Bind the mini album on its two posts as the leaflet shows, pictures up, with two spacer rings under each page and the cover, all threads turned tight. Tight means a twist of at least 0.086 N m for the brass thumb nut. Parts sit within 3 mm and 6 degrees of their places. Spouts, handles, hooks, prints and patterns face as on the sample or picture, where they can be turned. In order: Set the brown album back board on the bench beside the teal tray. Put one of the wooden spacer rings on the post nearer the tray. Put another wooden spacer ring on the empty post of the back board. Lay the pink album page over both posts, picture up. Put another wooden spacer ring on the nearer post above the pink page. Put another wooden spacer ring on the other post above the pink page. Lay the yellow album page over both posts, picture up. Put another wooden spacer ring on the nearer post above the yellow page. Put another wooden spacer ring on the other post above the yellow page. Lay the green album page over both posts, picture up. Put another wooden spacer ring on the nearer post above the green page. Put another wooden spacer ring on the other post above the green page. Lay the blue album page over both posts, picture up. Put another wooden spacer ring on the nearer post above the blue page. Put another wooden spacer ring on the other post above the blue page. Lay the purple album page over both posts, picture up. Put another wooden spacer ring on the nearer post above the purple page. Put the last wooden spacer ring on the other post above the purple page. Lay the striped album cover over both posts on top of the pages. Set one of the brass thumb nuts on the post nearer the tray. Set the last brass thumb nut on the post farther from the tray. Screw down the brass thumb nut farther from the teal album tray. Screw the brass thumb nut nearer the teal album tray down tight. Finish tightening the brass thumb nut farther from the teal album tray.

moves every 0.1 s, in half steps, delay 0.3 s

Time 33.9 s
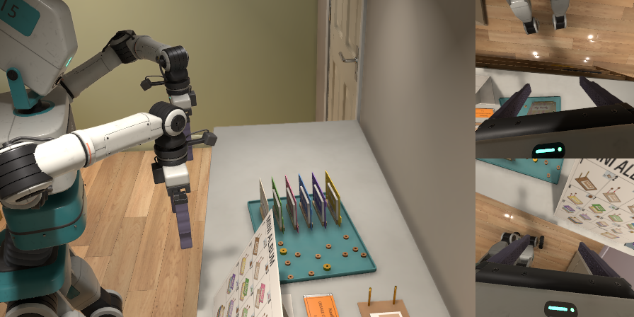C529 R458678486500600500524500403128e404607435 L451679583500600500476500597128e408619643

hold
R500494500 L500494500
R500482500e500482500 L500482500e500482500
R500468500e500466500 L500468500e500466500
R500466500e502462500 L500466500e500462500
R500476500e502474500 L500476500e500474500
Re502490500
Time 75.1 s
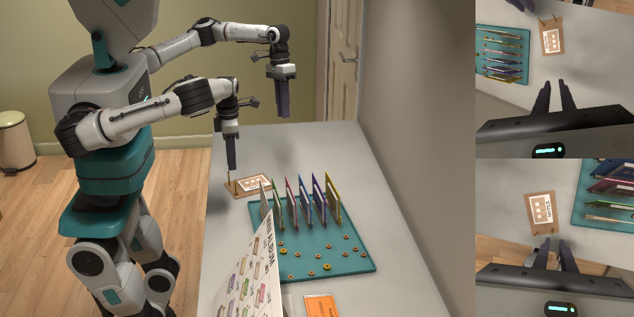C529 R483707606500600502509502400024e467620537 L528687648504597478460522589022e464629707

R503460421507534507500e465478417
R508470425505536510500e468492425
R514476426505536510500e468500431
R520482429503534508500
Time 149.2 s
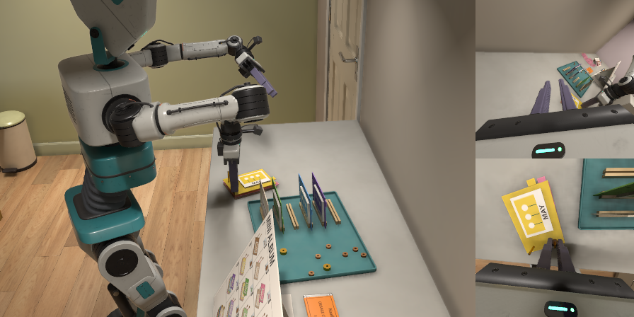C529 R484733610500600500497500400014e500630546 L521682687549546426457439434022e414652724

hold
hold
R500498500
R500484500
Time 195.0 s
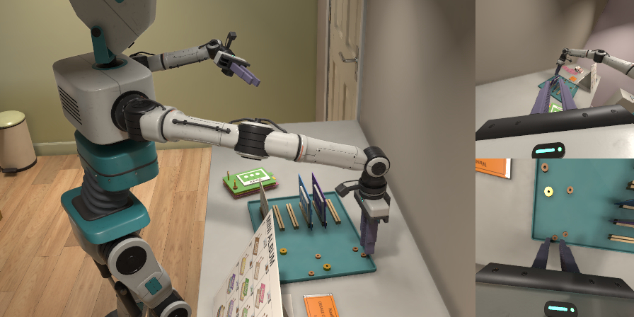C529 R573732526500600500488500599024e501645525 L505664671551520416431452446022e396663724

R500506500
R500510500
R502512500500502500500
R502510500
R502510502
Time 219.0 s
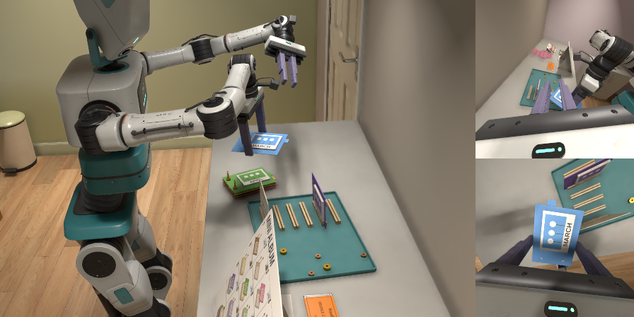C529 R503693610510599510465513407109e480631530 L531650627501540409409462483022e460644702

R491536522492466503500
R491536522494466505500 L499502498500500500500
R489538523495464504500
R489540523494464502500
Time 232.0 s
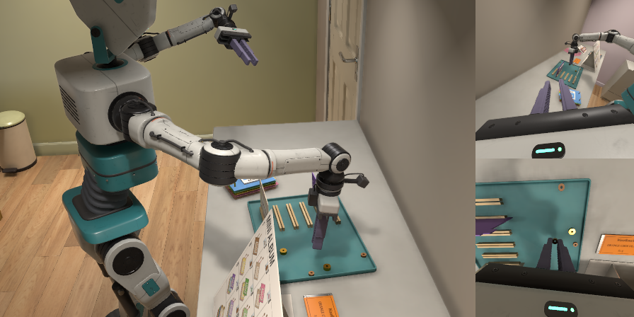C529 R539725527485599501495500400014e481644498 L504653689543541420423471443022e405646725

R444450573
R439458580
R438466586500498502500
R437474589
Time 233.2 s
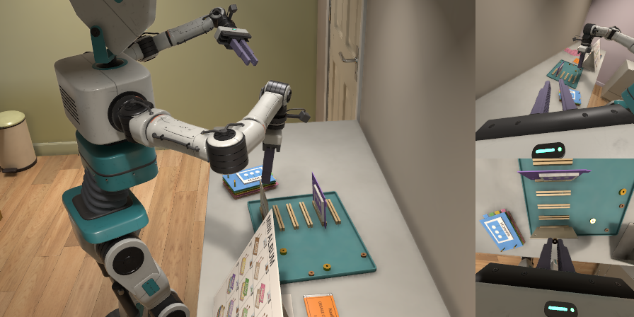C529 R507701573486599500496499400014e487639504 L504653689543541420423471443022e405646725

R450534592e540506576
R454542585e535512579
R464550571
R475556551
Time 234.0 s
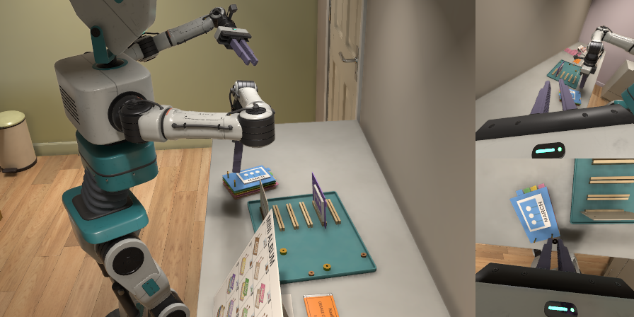C529 R486715609485599500497499400014e503641535 L504653689543541420423471443022e405646725

hold
hold
R500500500
R494502499
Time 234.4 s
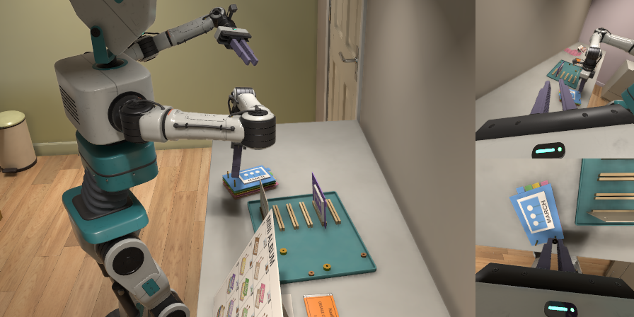C529 R485719611485599500498500400014e504643536 L504653689543541420423471443022e405646725

R491506497
R491508497
R494508499
R498510500
R500512500
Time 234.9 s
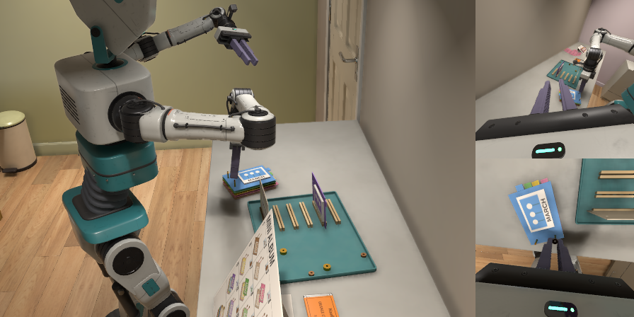C529 R484720610485599500498500400014e504643536 L504653689543541420423471443022e405646725

R500512500
R500510500
R500510500
R500508500
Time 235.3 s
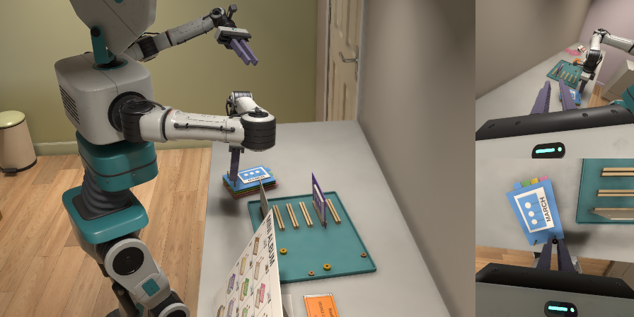C529 R483722610485599500498500400014e504645537 L504653689543541420423471443022e405646725

R500504500
hold
hold
R500506500
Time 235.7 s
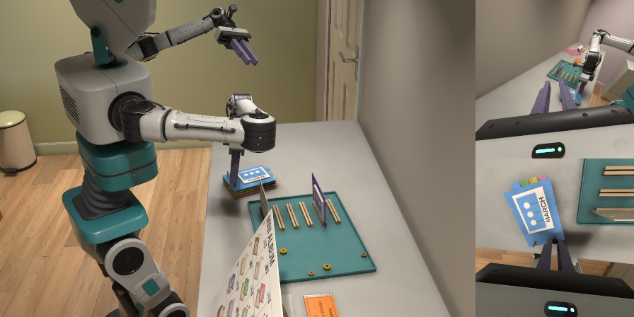C529 R483724610485599500498500400014e504646537 L504653689543541420423471443022e405646725

R500512500
R500516500
R500524500
R500530500
R500526500500500500510
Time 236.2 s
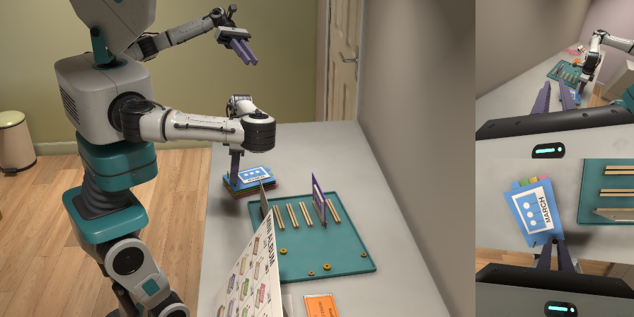C529 R483725610485599500498500400014e504646537 L504653689543541420423471443022e405646725

hold
hold
R500500500
hold
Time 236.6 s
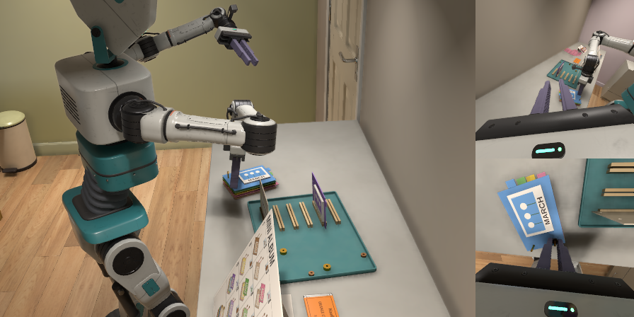C529 R483729611485599500498500400014e504648537 L504653689543541420423471443022e405646725

hold
R500496500
R500484500
R502468500
R504448497
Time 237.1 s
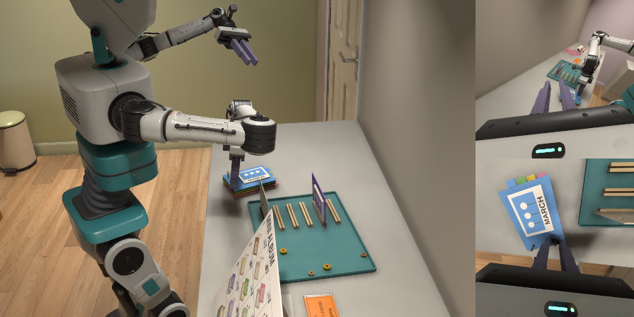C529 R483729610486599500498500400024e504648537 L504653689543541420423471443022e405646725

R508432490
R528428473
R546434453500502498500e483464448
R560446438
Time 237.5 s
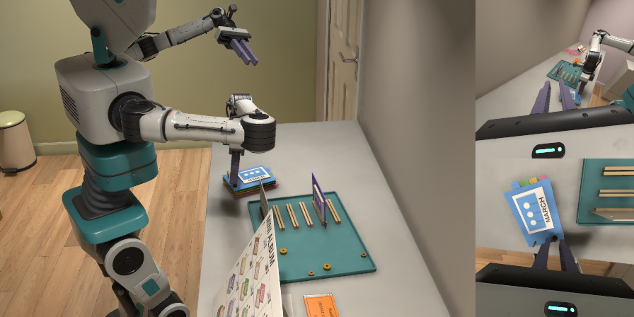C529 R484722610486599501497500400024e504645536 L504653689543541420423471443022e405646725

R567456431500500498500
R572468426497500496500
R576476425497500496500
R576482425499500496500
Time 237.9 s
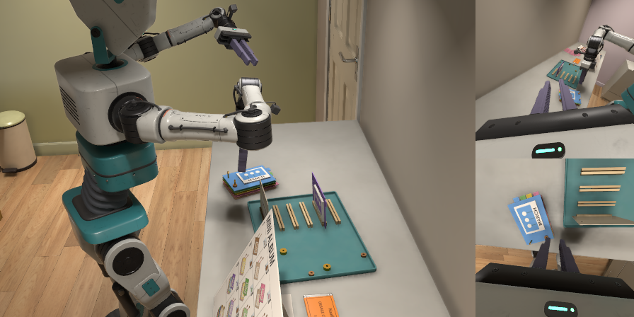C529 R493708601487599501497501400024e500638525 L504653689543541420423471444022e405646725

R576486425499500494500
R578492425
R578496425499502494500
R576500423e482498477
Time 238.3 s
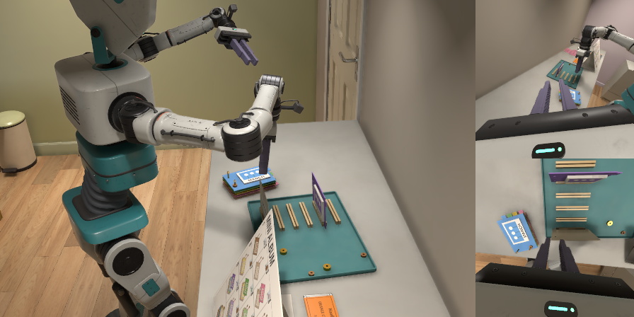C529 R509702585489599501497501400024e494638513 L504653689543541420423471443022e405646725

R578504423499500494500e487496484
R578508425499500494500
R578512425
R578516427499502494500
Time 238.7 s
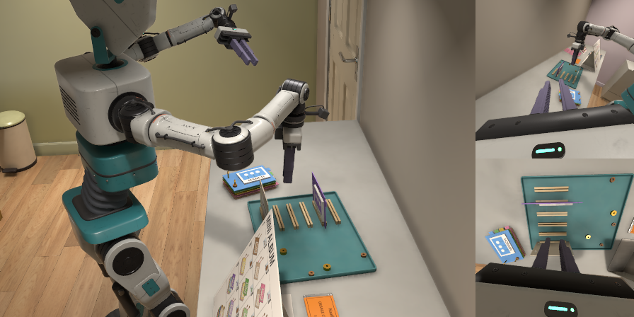C529 R526701568492600501496501400024e489639506 L504653689543541420423471443022e405646725

R576520427
R576526427497500494500
R577530429499500494500
R573540432499500494500
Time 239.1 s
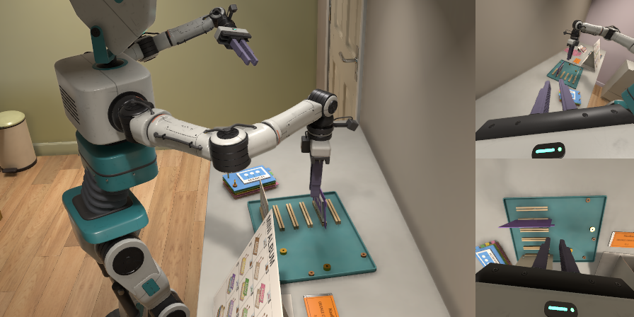C529 R543703551495600501495501400024e488640504 L504653689543541420423471443022e405646725

R570548437
R560558449497500494500
R546568461
R527572479
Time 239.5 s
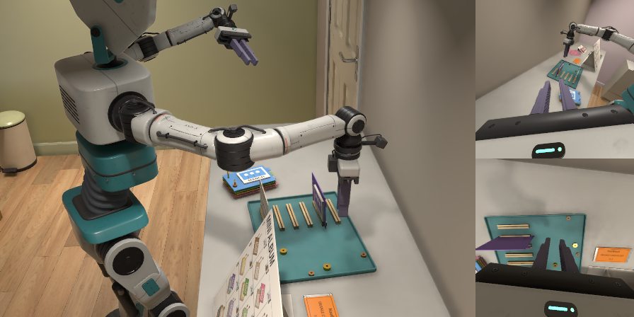C529 R559710535497600501495501400024e491641508 L504653689543541420423471443022e405646725

R511568494
R502552502
R500534502
R500516502
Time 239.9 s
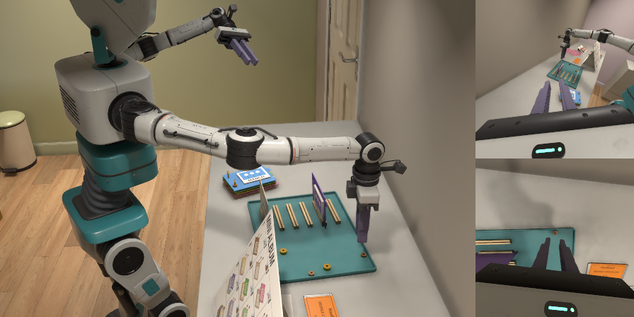C529 R569724526499600500495500400024e496646516 L504653689543541420423471443022e405646725

R500506502
hold
hold
hold
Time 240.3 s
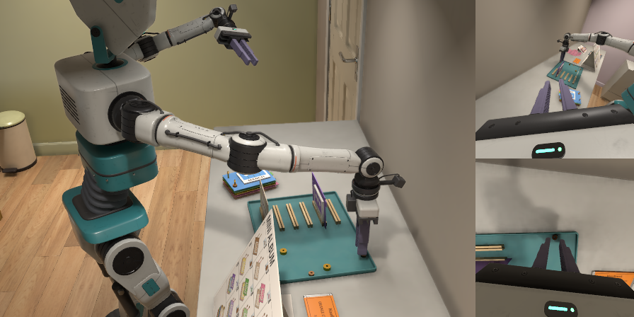C529 R569732526500600500495500400024e496650518 L504653689543541420423471443022e405646725

R500502500502498500500
R500506500502494500500
R500510500
R500512502500498500500e501496504
R500512500
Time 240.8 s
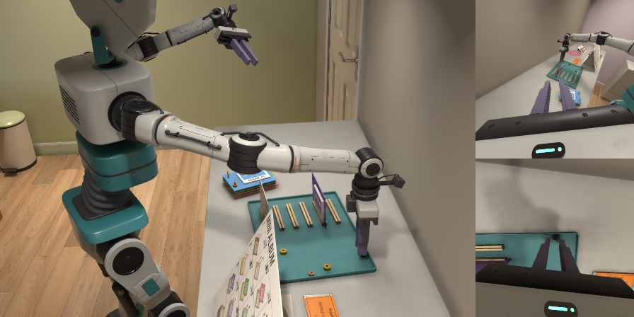C529 R569732526500600500496500400024e496650518 L504653689543541420423471443022e405646725

R500510500500498500500
R500510500
R500510500
R500510500
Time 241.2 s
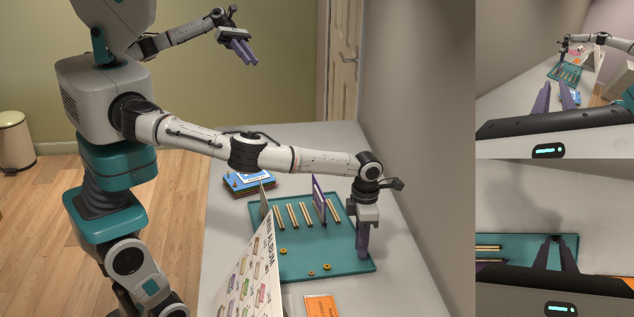C529 R569735526500600500498500400024e497650519 L504653689543541420423471443022e405646725

hold
R500502500
R500500500500500500476
hold
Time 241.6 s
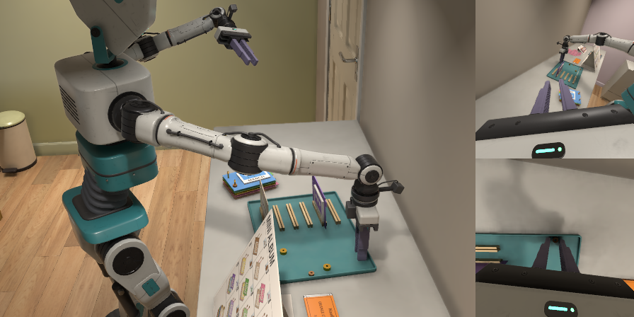C529 R569737526500600500499500400024e497651519 L504653689543541420423471443022e405646725

hold
hold
hold
hold
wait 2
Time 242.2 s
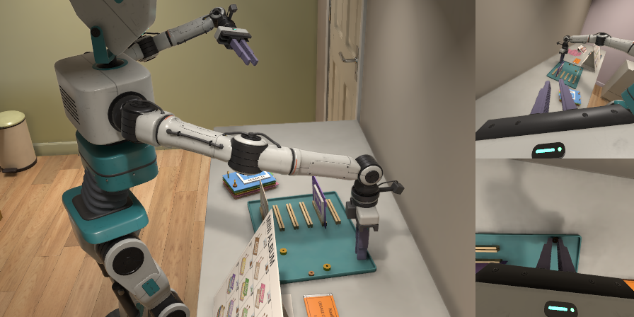C529 R569737526500600500499500400014e497651519 L504653689543541420423471443022e405646725

R500486500
R498468500
R491448508
R483432519
R470424534
R458422548
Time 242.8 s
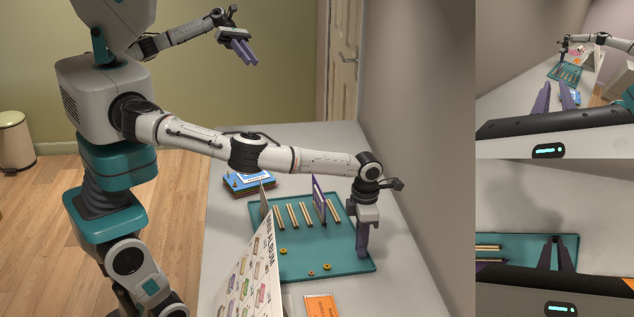C529 R569734526500600500499500400014e497649518 L504653689543541420423471443022e405646725

R451428557
R448436562
R443446567
R438454572500500502500
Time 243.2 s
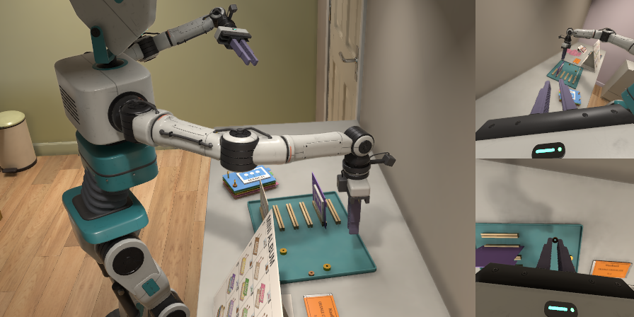C529 R563718533501600500499500400014e492643510 L504653689543541420423471444022e405646725

R436466576
R435478581
R434490583
R435498579e511494514
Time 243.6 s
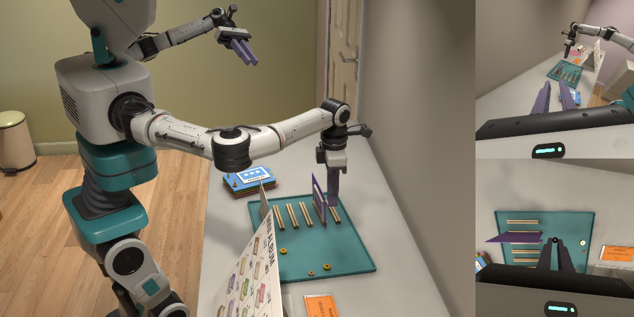C529 R551705548501600500499500400014e488640505 L504653689543541420423471444022e405646725

R443506569e511492514
R454508559
R467506542
R478502526
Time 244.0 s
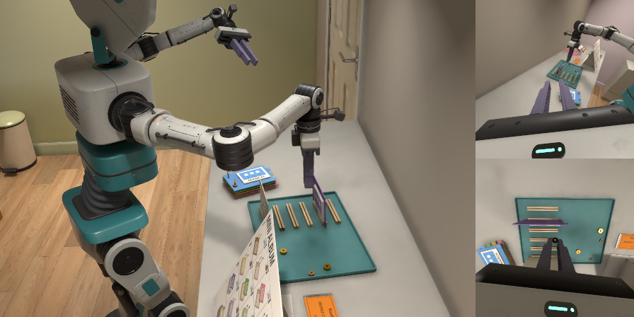C529 R537702565501600499499500400014e490639507 L504653689543541420423471444022e405646725

R490500512
R496500503
hold
hold
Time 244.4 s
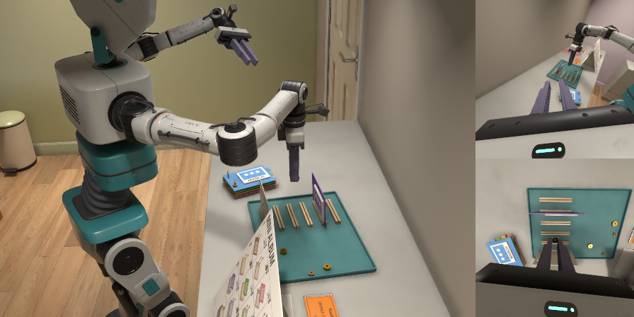C529 R529703575500600500499500400014e492639510 L504653689543541420423471444022e405646725

B500500499
B500500492
B500500479
L502500498 B500500464
B500500451
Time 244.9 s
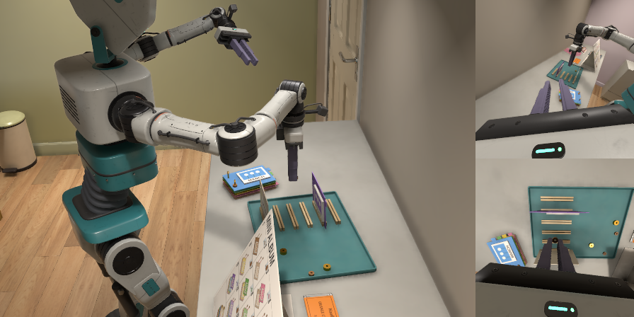C529 R528703575500600500499500400014e492639510 L504653689543541420423471444022e405646725

R499500496 L501500496 B500500441
B500500434
R499500498 B500500430
B500500429
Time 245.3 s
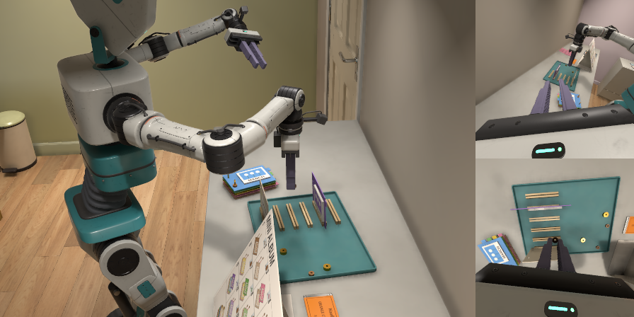C529 R525703561500600500489500401014e482639499 L513653677535541416417471452022e418646722

B500500432
B500500438
B500500447
B500500459
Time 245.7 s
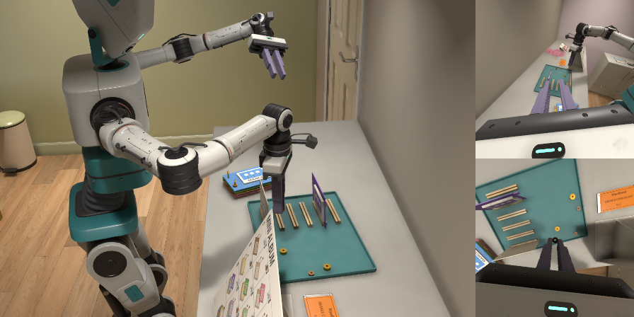C529 R514703532500600500468500405014e458639481 L526653648516541410409471470022e443646713

R501500502 B500500473
L501500504 B500500488
R502500503
hold
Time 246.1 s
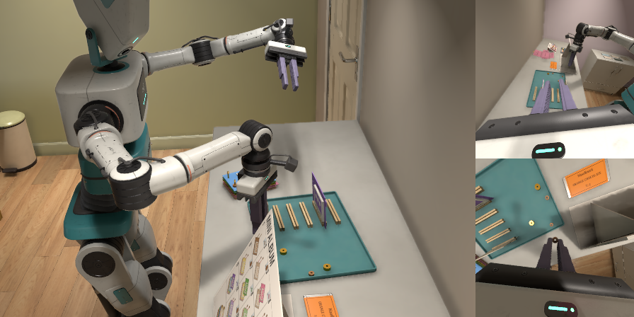C529 R501703512500600500453501412014e438639471 L532653624501541409405471486022e461645702

hold
hold
R500484500 L502508493501498504500
R500470503 L506516485502494509500
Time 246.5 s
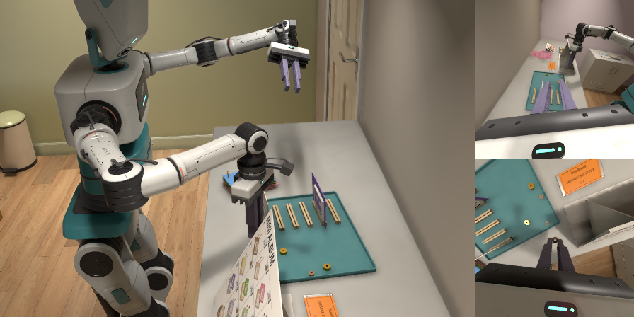C529 R499703510500600500451500413014e436639470 L533653622499541409405471487022e463645700

R500466513 L507522479503490516500
R497468528 L505524478503488526500
R494476556 L507526477504486530500
R491488582 L508524478505482532500
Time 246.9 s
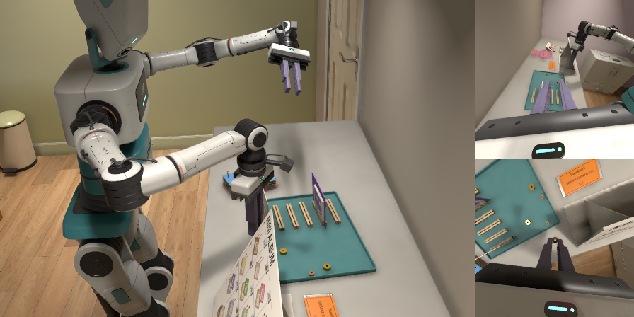C529 R499700510500600500451500413014e436638470 L533655620500542409406468485022e463646700

R489496598500498500500 L506522482505482532500
R487502605 L505520483504482530500
R484508608501498502500e553486540 L506522482505482532500
R483512606 L506520482505480532500
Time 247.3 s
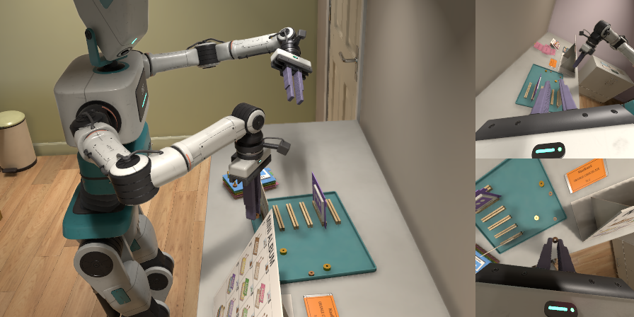C529 R498695522500600500451500413014e441636473 L535660615500545411418449474022e464646697

R483512606 L505520483504480530500
R483514606 L506518485504480530500
R483518606502498499500 L505520483502480532500
R482520605 L505518483502480532500
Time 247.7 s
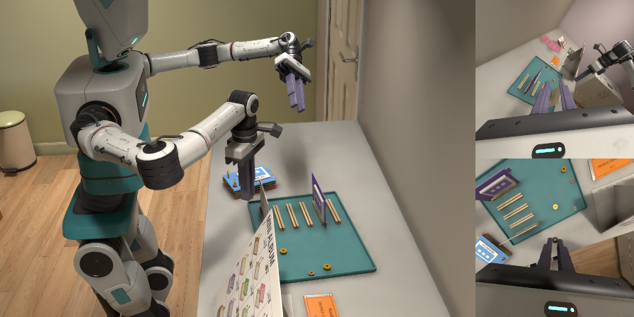C529 R495696545500600499452499412014e454634483 L536665611502548412437432462022e465646696

R482520605 L505520483504480530500
R482520605e545502582 L506518485504480530500
R479522604502498499500e540502588 L506518488504480530500
R477524603e533506586 L506518488504478530500
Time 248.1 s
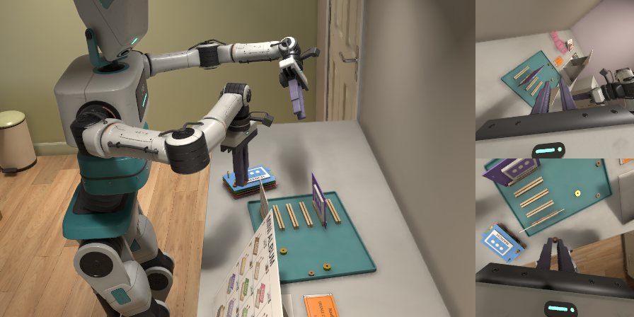C529 R491700569500600499453499412014e466634498 L537669608503551414462421452022e466646694

R477528603503498500500e527508591 L506520485504478530500
R478528600e521514593 L506518485503478529500
R477532598 L504520486503478529500
R477534596502498499500 L504518486503478529500
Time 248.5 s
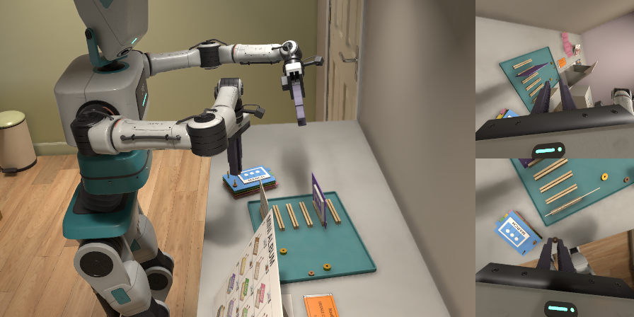C529 R486705592500600499454500411014e476635518 L538673605504554416489417446022e467645692

R480536583 L504518486504478530500
R484536567 L507518487503478529500
R488532543 L507520487503476529500
R493526521 L504520486503476529500
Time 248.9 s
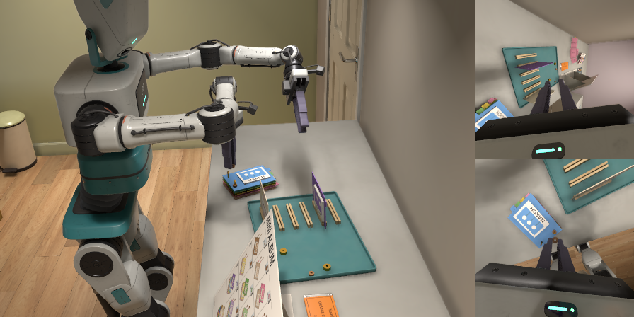C529 R481712614500600500455500411014e479639539 L539678602506557418517418445022e468645690

R498514507 L504518486503476529500
L506518488503476529500
L506520488501476527500
L506520488501476527500
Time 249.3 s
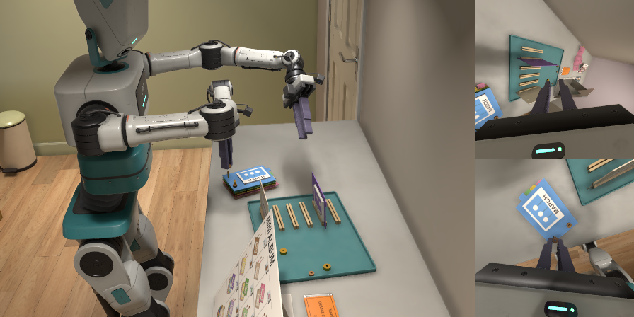C529 R478719624500600500455500411014e479643549 L541682599507560420544427449022e469644687

L506520488503476529500
L507520487501476527500
L504522486503474526500
L507522489503474526500
